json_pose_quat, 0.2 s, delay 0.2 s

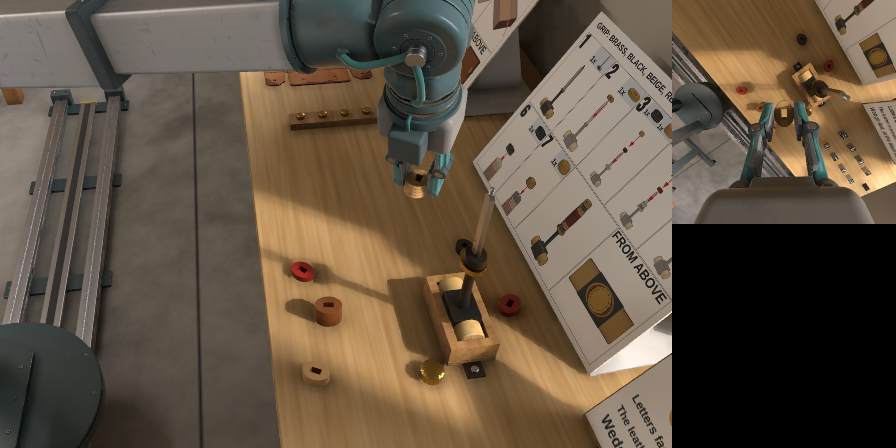R 754 -295 251, 16 27 -95, 83 -55 -2, 25. Camera 570 -795 703, 13 69 -71, 99 -17 2
{"arm": {"position": [0.754, -0.295, 0.251], "rotation": [0.083, -0.871, -0.466, -0.133], "gripper": 0.025}}

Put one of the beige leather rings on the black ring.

{"arm": {"position": [0.812, -0.313, 0.279], "rotation": [0.149, -0.701, -0.680, -0.156], "gripper": 0.019}}
